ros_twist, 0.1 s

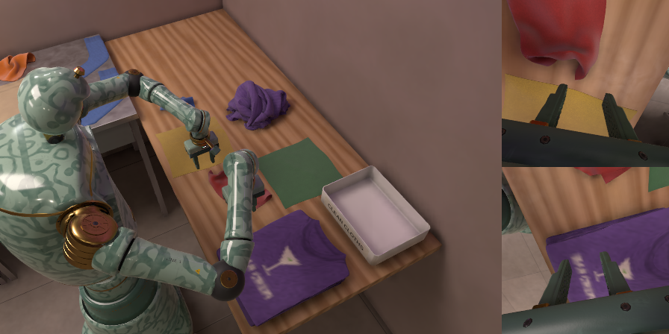R 458 -191 986, 1 0 -100, 100 -4 1, 40. L 452 140 871, 0 1 -100, -100 -2 0, 50. Base. Camera 198 -813 1984, 27 59 -77, 89 -45 -3

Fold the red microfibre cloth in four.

right_twist: {linear: {x: -0.004, y: -0.007, z: -0.002}, angular: {x: 0.00, y: 0.01, z: 0.05}}
right_gripper: {position: 0.041}
left_twist: {linear: {x: 0.002, y: -0.008, z: -0.007}, angular: {x: 0.00, y: 0.00, z: 0.00}}
left_gripper: {position: 0.050}
cmd_vel: {linear: {x: 0.000, y: 0.000}, angular: {z: 0.00}}
